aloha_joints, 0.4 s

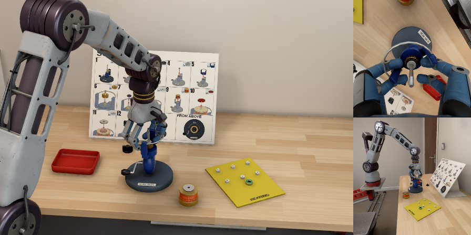R joints 27 25 105 0 49 -165, 776 -242 113, 0 0 -100, -73 68 0, 32, tips 18 -25 130, 18 23 131, -18 17 129, -18 -17 129. Torso joints 334. Camera -517 -414 952, 87 5 -50, 7 -100 1
[0.478, 0.445, 1.838, 0.005, 0.860, -2.874, 0.25, 0.018, -0.025, 0.130, 0.018, 0.023, 0.131, -0.018, 0.017, 0.129, -0.018, -0.017, 0.129, 0.334]

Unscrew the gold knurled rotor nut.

[0.484, 0.458, 1.815, 0.005, 0.868, -2.417, 0.24, 0.018, -0.023, 0.130, 0.018, 0.023, 0.131, -0.018, 0.022, 0.130, -0.018, -0.022, 0.130, 0.334]
